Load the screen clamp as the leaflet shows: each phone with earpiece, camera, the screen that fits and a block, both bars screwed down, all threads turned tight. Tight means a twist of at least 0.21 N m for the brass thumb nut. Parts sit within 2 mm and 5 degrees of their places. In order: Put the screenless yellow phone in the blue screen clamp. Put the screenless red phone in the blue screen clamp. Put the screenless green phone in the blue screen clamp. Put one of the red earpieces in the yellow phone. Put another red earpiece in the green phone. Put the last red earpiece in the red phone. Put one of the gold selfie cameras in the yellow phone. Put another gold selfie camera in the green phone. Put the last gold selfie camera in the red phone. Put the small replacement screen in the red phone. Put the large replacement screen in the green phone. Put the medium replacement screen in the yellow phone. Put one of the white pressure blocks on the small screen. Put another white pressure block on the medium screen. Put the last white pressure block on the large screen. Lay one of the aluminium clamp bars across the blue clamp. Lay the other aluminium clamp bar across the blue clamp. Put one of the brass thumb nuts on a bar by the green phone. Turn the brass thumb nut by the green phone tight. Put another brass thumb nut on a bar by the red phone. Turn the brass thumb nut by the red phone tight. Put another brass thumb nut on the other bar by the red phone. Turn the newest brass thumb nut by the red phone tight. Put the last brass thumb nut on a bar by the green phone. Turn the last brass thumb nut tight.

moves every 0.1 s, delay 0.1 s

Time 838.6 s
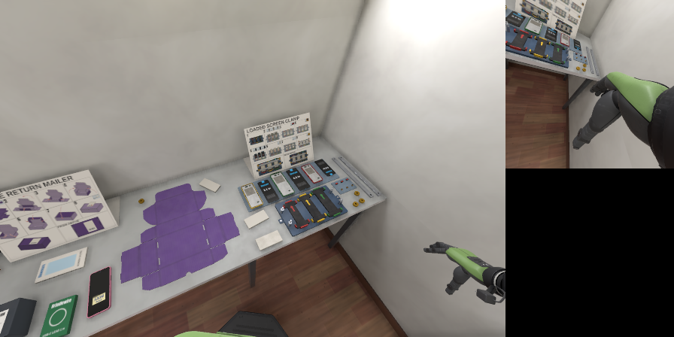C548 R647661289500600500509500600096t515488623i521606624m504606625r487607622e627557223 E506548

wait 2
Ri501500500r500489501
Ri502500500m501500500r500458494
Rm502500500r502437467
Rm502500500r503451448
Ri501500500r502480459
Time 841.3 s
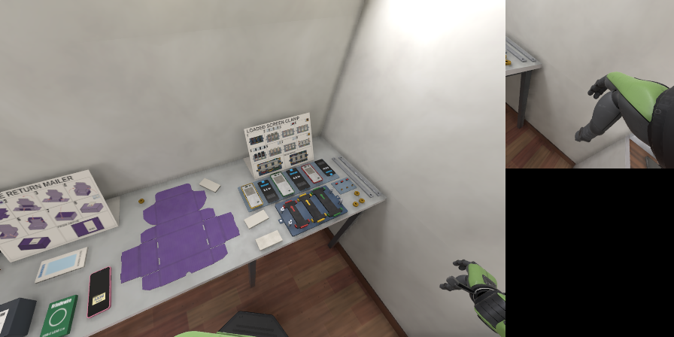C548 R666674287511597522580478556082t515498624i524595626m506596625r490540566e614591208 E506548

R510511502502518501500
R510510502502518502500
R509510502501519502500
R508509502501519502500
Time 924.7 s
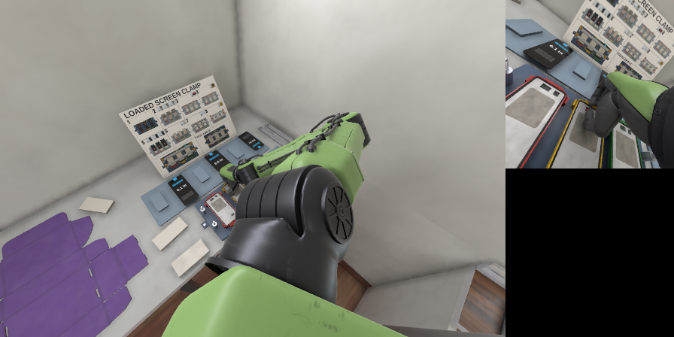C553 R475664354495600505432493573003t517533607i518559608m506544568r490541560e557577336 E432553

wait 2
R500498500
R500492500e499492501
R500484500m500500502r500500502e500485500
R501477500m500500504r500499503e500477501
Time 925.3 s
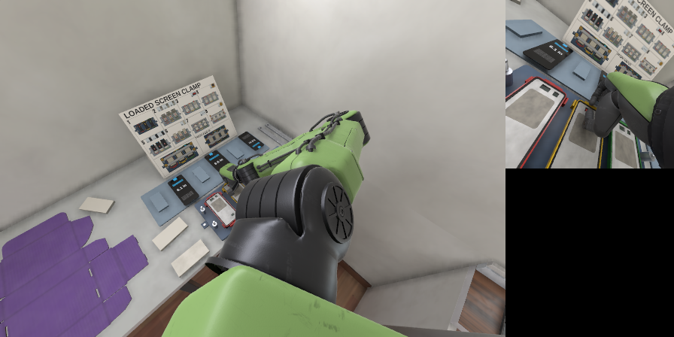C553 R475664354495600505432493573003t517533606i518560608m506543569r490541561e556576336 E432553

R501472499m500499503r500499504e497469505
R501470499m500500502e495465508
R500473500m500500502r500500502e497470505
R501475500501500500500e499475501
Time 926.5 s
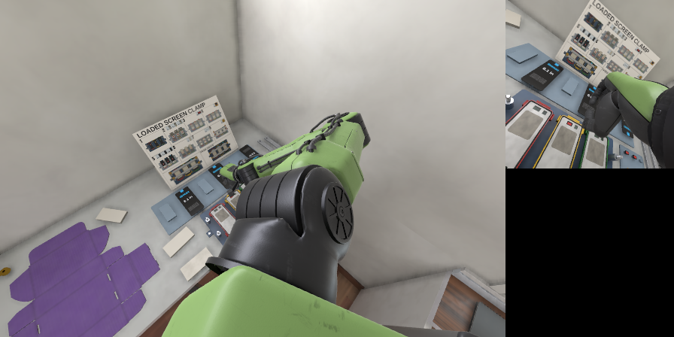C553 R475664354496600505432493573004t517533606i518560608m506544574r490540566e556577336 E432553

hold
R505505510t500496501i499504500
R511512523
R518517536501499499500
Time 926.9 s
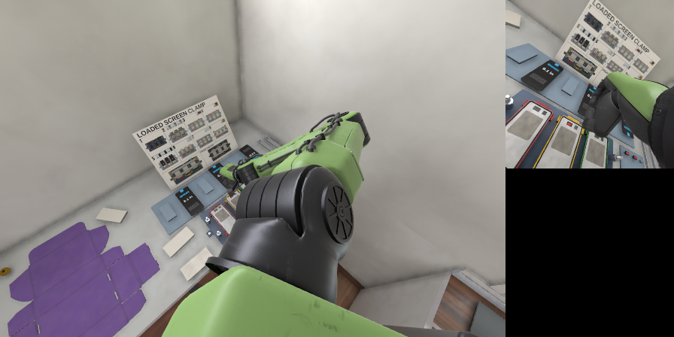C553 R476665356496600505432493573005t517532606i518561608m506544574r490540566e556577336 E432553

R524518543t500499500
R528517547501499499500
R530513546501499500500
R533510545501499500500
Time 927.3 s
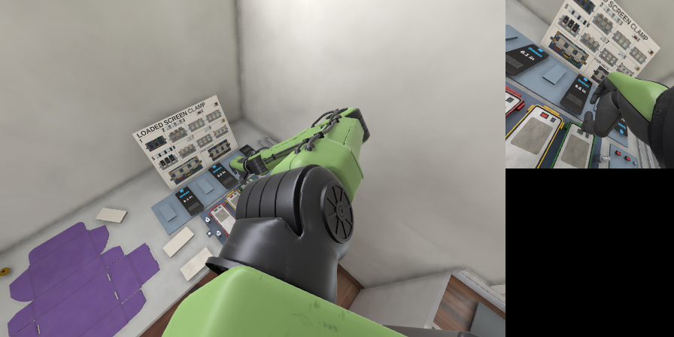C553 R485672372497600506431494572009t517530607i518564608m506544574r490540566e556575337 E432553

R537508542
R543509537500500500500
R546509529499501500500
R542508519498502500500
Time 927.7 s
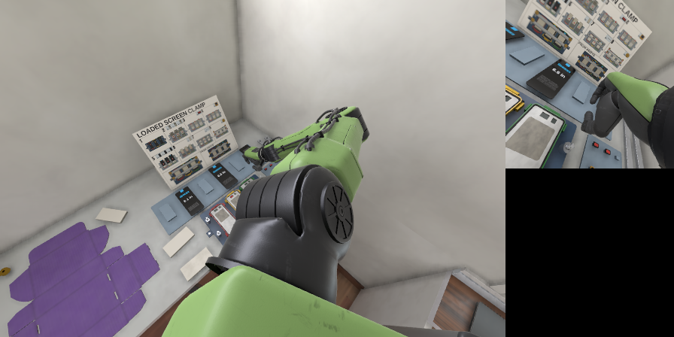C553 R500676389497600506430493571009t517530607i518564608m506544574r490540566e556575337 E432553

R533507510
R523505505499501500500
R514503503
R507501501
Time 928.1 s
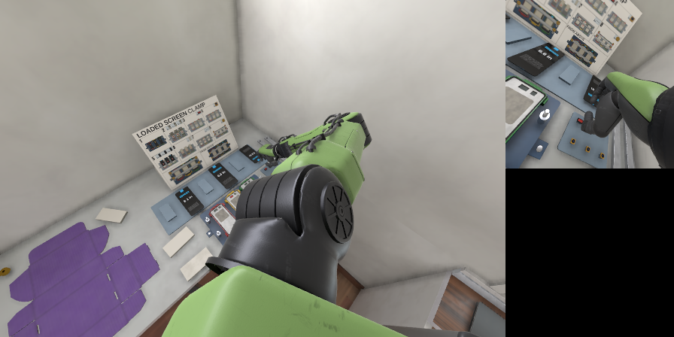C553 R515679395496600504432495573009t517530607i518564608m506544574r490540566e557577335 E432553

R502500500
hold
hold
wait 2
R499499501
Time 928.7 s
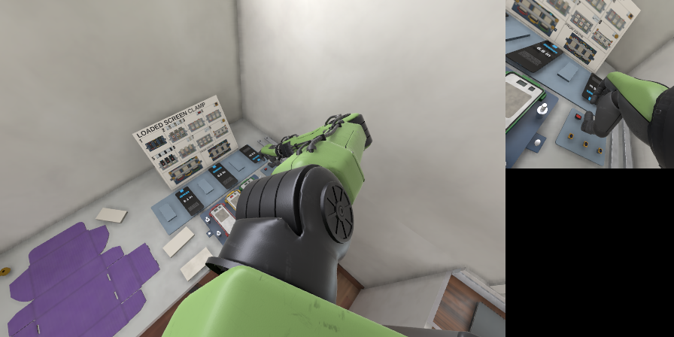C553 R516679395496600504432495573009t517530607i518564608m506544574r490540566e557577335 E432553

R498498501
R498498501
hold
hold
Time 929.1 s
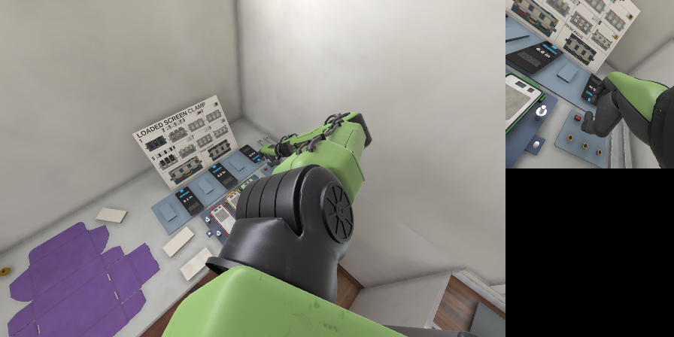C553 R516678396496600504432495573009t517530607i518564608m506544574r490540566e557577335 E432553

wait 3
R500500500
R500505500e500505500
R500513500e500513500
R500521500e500522499
R500526501e500526498
R500526501e500527498
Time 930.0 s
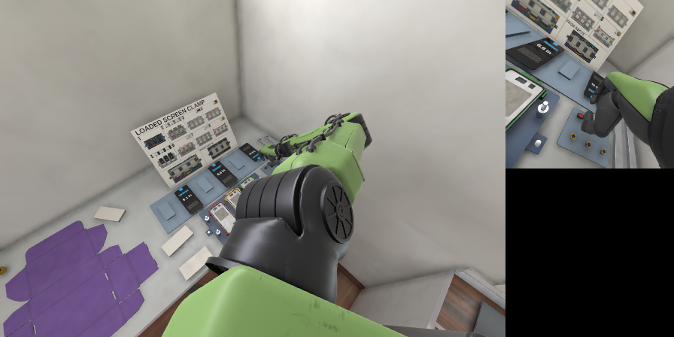C553 R516679396496600504432495573009t517530607i518564608m506544574r490540566e557577335 E432553

R499521500e499521502
R499513500e499512503
hold
hold
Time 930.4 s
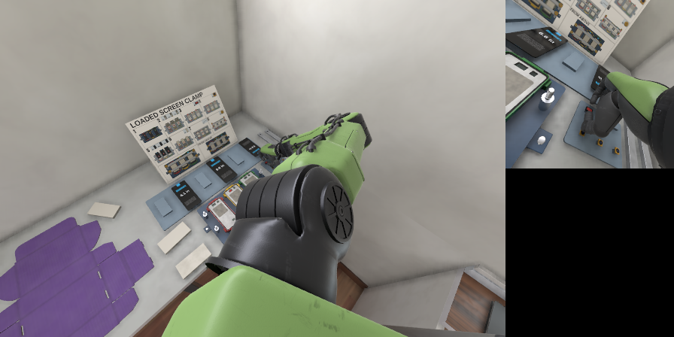C553 R516678396496600504432495573009t517530607i518564608m506544574r490540566e557577335 E432553

hold
hold
hold
R500500500t500505500i501495500
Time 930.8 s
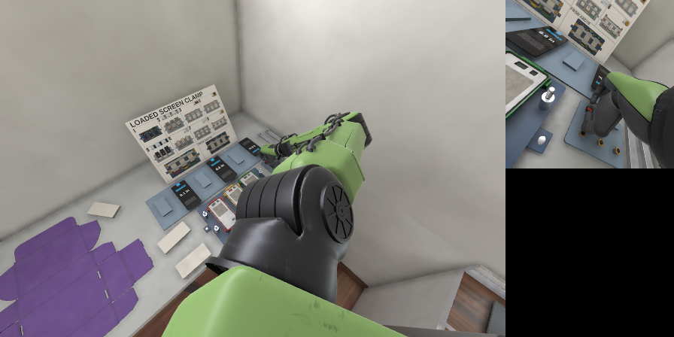C553 R516678396497600504432495573009t517530607i518564608m506544574r490540566e557577335 E432553

hold
Ri500495500
Ri500495500
Rt500501500i500495500
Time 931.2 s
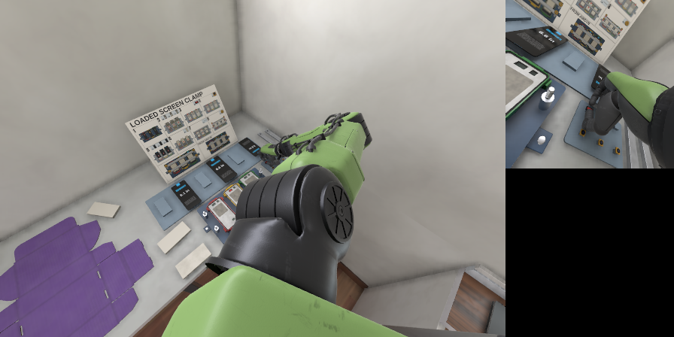C553 R516678396497600504432495573003t517534607i518560608m506544574r490540566e557577335 E432553

Rt500502500i501495500
Rt500503500i501495500
Rt500499499i500499499
Rt500501498i500497497m500500499r500500499
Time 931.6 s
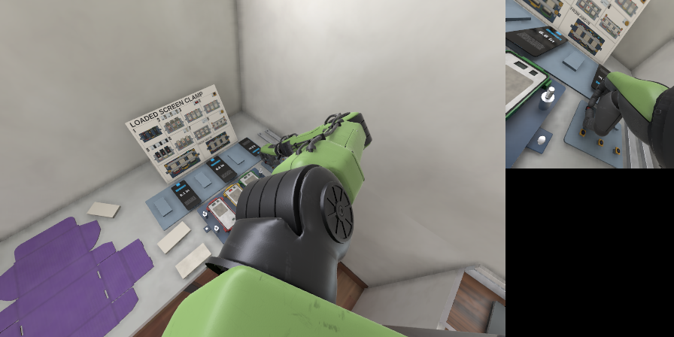C553 R516678396496600504432495573000t517535607i519555609m506544574r490540566e557577335 E432553

Rt501503497i501496497m500500497r500500497
hold
Rt501504498m500500497r500500497
Rm500500497r500500497
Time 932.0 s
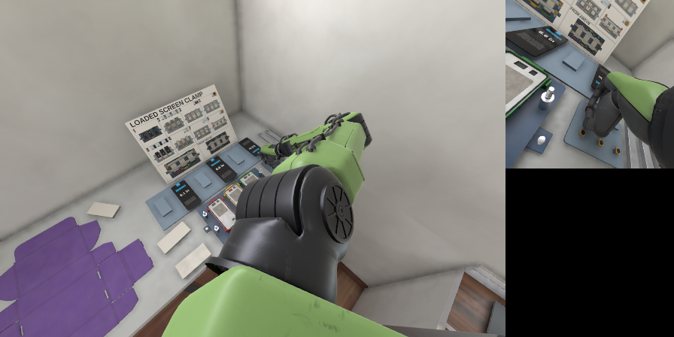C553 R516678396496600504432495573000t518535606i519554608m506544572r490540563e557577335 E432553

Rm500500497
Rm500500497r500500497
hold
Rm500500497r500501498
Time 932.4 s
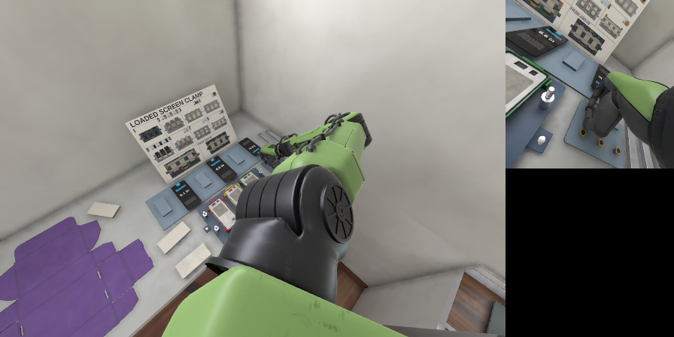C553 R516678396496600504432495573000t518535606i519554608m507544568r490540560e557577335 E432553

R500498500
R500492500e500493500
R500484499m500501499r500501499e500484500
R500476499e500476501
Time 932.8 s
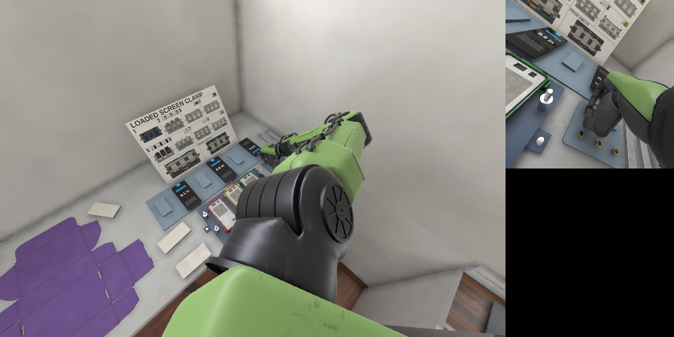C553 R516678396496600504432495573000t518535606i519554608m507544565r490541558e557578335 E432553

R500471499e499471503
R500470499e498469504
R500473499e499473502
R500475499e500476501
